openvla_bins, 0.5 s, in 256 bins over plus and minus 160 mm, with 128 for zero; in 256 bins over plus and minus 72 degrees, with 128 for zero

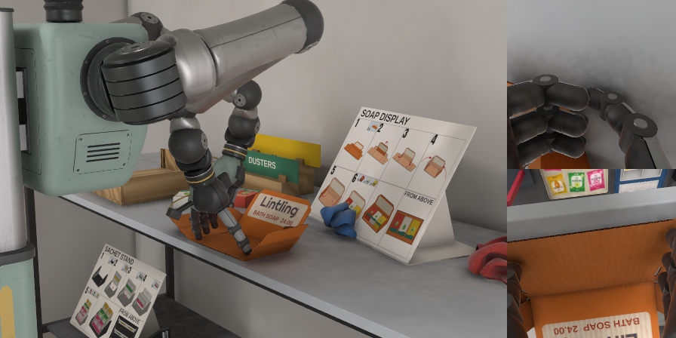R -60 145 1527, 29 83 47, -61 -21 76, 126, tips 0 -77 144, 23 73 147, 0 74 147, -23 74 147. L -94 113 1724, -31 95 -6, 72 28 64, 0, tips 0 0 145, 23 -11 108, 0 -11 108, -23 -11 108. Base. Camera 453, 0 -98 -19

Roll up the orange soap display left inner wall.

128 128 128 128 128 128 255 128 128 128 128 128 128 128 128 128 128 128 128 122 114 107 134 129 121 0 128 128 128 128 128 128 128 128 128 128 128 128 128 128 128
